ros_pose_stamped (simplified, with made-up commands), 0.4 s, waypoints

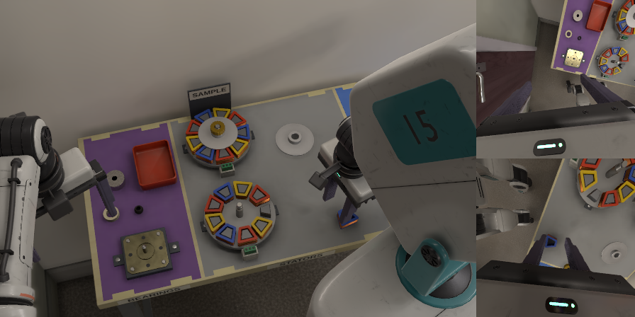R 334 -135 69, 1 1 -100, 100 -10 1, 49. L 480 340 284, 0 0 -100, 0 -100 0, 128. Camera -10 344 1140, 44 -30 -85, -57 -82 -1
right_pose: {position: {x: 0.3340, y: -0.1349, z: 0.0694}, orientation: {x: 0.741, y: 0.672, z: 0.006, w: 0.001}}
right_gripper: {position: 0.0490}
left_pose: {position: {x: 0.4800, y: 0.3396, z: 0.2841}, orientation: {x: 1.000, y: 0.000, z: 0.000, w: 0.001}}
left_gripper: {position: 0.1280}

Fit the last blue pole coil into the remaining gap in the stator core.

right_pose: {position: {x: 0.3223, y: -0.1585, z: 0.0479}, orientation: {x: 0.763, y: 0.646, z: -0.001, w: 0.000}}
left_pose: {position: {x: 0.4802, y: 0.3399, z: 0.2840}, orientation: {x: 1.000, y: 0.000, z: 0.000, w: 0.000}}
